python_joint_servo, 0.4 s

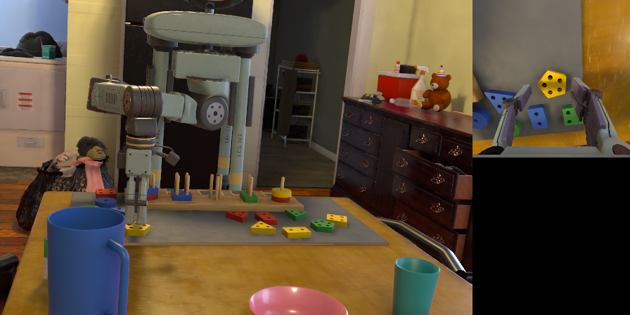R joints 62 98 -87 81 -83 95 -64, 773 -207 55, -1 0 -100, 99 -10 -1, 70. Torso joints 561. Base. Camera 2036 -239 451, -96 19 -20, 17 98 8
arm.servo_j([1.075, 1.704, -1.513, 1.413, -1.442, 1.657, -1.121])
arm.gripper.move(0.070)
torso.move(0.561)
base.move(0.000, 0.000, 0.000)

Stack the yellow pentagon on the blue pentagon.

arm.servo_j([1.077, 1.699, -1.517, 1.422, -1.451, 1.647, -1.117])
